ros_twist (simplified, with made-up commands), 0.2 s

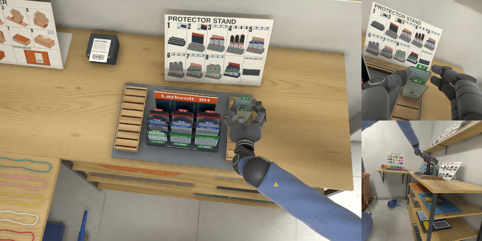R 1013 -278 1049, 90 -13 -41, -2 -96 26, 43, tips 0 -34 176, 15 32 178, -15 32 178. Base. Camera 518 -47 2200, 36 0 -93, 1 -100 0

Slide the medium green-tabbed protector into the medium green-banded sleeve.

twist: {linear: {x: 0.002, y: 0.004, z: -0.059}, angular: {x: 0.00, y: -0.09, z: 0.00}}
gripper: {position: 0.038}
thumb: {thumb_x: 0.000, thumb_y: 0.016, thumb_z: 0.000}
index: {index_x: 0.000, index_y: -0.010, index_z: 0.000}
middle: {middle_x: 0.000, middle_y: -0.015, middle_z: 0.000}
cmd_vel: {linear: {x: 0.000, y: 0.000}, angular: {z: 0.00}}
